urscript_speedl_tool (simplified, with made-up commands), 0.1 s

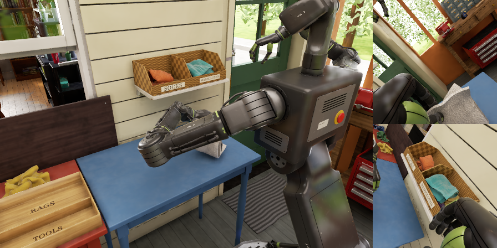R 347 307 1246, -21 98 3, -96 -21 20, 28, tips 15 25 124, 21 68 125, 4 68 125, -12 68 121, -27 70 109. L 99 579 1044, 30 93 23, -77 38 -51, 0, tips 16 -41 123, 16 -58 126, 4 -55 126, -13 -49 122, -27 -50 109. Base. Camera 1536, -1 46 89, 100 2 0

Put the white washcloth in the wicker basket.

right: speedl(in_tool([0.000, 0.000, 0.000, 0.00, 0.00, 0.00]), a=5)
right: rq_move(180)
right: set_thumb([0.000, 0.000, 0.000])
right: set_index([0.000, 0.000, 0.000])
right: set_middle([0.000, 0.000, 0.000])
right: set_ring([0.000, 0.000, 0.000])
right: set_little([0.000, 0.000, 0.000])
left: speedl(in_tool([-0.002, 0.106, 0.033, 0.20, -0.01, -0.01]), a=5)
left: rq_move(255)
left: set_thumb([0.000, 0.000, 0.000])
left: set_index([0.000, 0.000, 0.000])
left: set_middle([0.000, 0.000, 0.000])
left: set_ring([0.000, 0.000, 0.000])
left: set_little([0.000, 0.000, 0.000])
set_base([0.000, 0.000, 0.00])
